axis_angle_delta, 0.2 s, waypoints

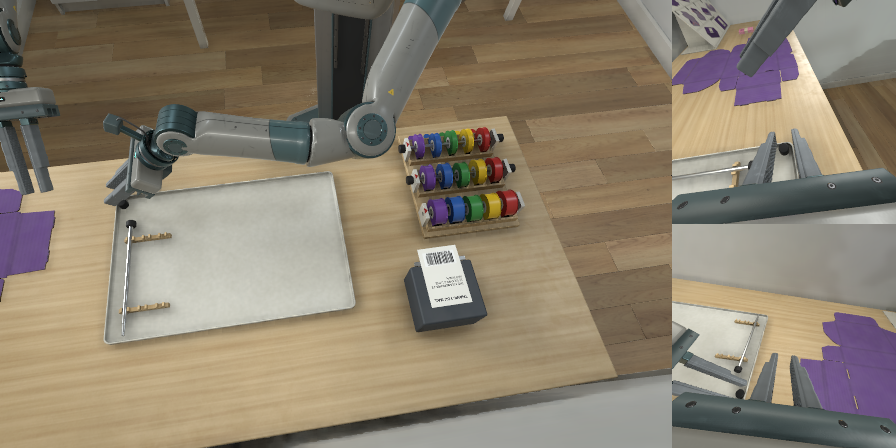R 744 -383 150, 69 33 -65, 43 -90 -1, 22. L 678 -317 53, 31 -68 -67, -91 -42 0, 28. Base. Camera 948 240 786, -42 -11 -90, -29 96 2

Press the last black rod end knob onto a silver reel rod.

right position: -0.1 0.1 0.1
left position: 0.0 0.2 0.1
base: 0.0 0.0 0.0
